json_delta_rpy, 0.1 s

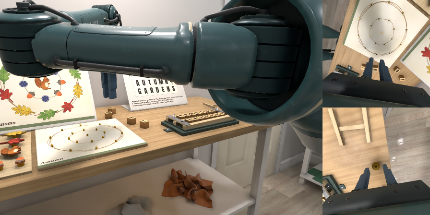R 462 -281 42, -1 0 -100, 2 -100 0, 38. L 464 302 119, -1 -2 -100, 95 30 -1, 18. Base. Camera -133 480 234, 83 -49 -25, -51 -86 2

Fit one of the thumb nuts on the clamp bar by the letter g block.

{"right": {"position": {"x": -0.1, "y": 0.1, "z": -7.0}}}
